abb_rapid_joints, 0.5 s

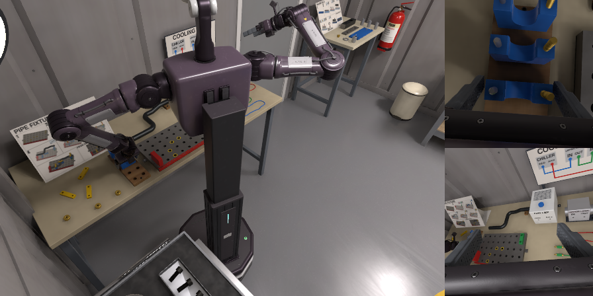R joints 87 125 -59 123 -50 50 -78, 374 -379 567, 62 61 -50, 51 -79 -33, 110. L joints -1 82 -67 115 5 -41 -80, 302 372 42, 43 15 -89, 32 -95 0, 100. Torso joints 933. Base. Camera -818 340 1126, 64 -31 -70, -42 -91 0
T_ROB_R: MoveAbsJ [86.6,124.5,-59.5,122.9,-50.0,50.1,-78.0], vmax, fine, tool0;
T_ROB_R: g_MoveTo 110.0;
T_ROB_L: MoveAbsJ [-0.5,81.7,-67.0,115.1,5.2,-40.8,-79.5], vmax, fine, tool0;
T_ROB_L: g_MoveTo 99.6;
Set_torso [933.1];
Set_base [0.0,0.0,0.0];

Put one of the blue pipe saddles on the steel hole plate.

T_ROB_L: MoveAbsJ [-0.5,81.6,-66.9,115.1,5.0,-41.1,-79.1], vmax, fine, tool0;
T_ROB_L: g_MoveTo 70.6;
